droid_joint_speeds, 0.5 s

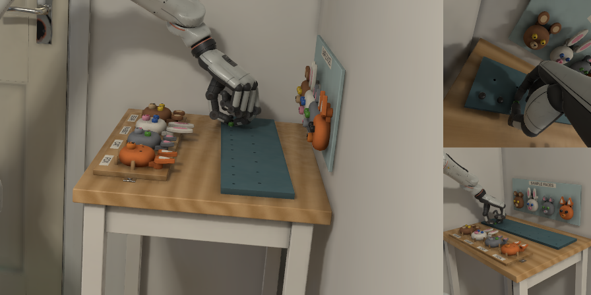R joints -9 28 88 -55 53 61, 754 19 2, 0 0 -100, 75 -66 0, 0, tips 25 50 155, 26 79 157, 9 62 99, -14 58 88, -30 57 80. Torso joints 318. Base. Camera -7 -1598 460, 40 87 -28, 92 -39 8

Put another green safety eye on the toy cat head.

[0.01, -0.10, -0.03, 0.04, 0.12, -0.15, 1.00, 0.000, 0.000, 0.000, 0.000, 0.000, 0.000, 0.000, 0.000, 0.000, 0.000, 0.000, -0.002, 0.000, 0.000, 0.000, 0.000, 0.000, 0.000, 0.000]
